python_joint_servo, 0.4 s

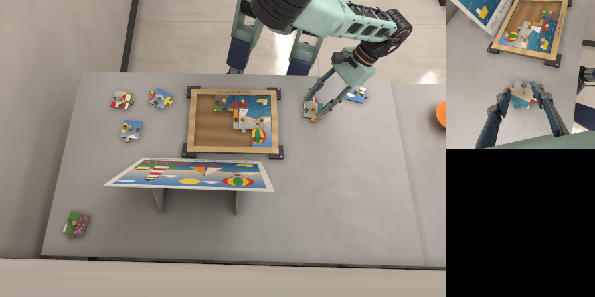R joints -4 73 67 131 -98 93 -8, 308 220 49, 42 -31 -85, -61 -79 -1, 52. Torso joints 389. Base. Camera 847 142 895, -32 -15 -94, -39 92 -1
arm.servo_j([-0.076, 1.279, 1.166, 2.290, -1.702, 1.617, -0.147])
arm.gripper.move(0.052)
torso.move(0.389)
base.move(0.000, 0.000, 0.000)

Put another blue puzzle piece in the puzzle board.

arm.servo_j([-0.089, 1.305, 1.130, 2.286, -1.744, 1.606, -0.123])
arm.gripper.move(0.021)
torso.move(0.390)
